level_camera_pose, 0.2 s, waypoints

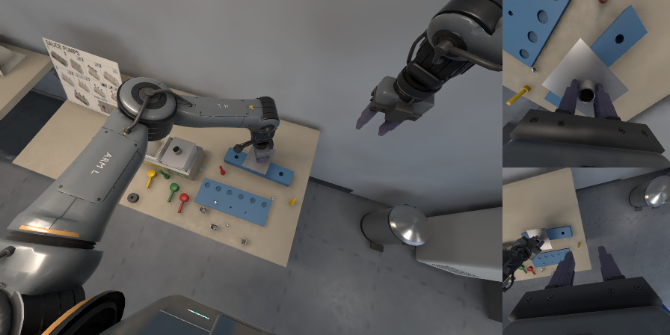R 304 409 273, 0 100 0, 94 0 -34, 46. L 34 726 334, 0 100 0, -19 0 98, 31. Base. Head 19 69. Camera 868, 0 93 36, 100 0 0
R576602318500600500594500466046 L509681334500600500481500598031 B500500500 E500500

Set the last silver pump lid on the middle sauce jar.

L508673334500600500481500598022 E500499
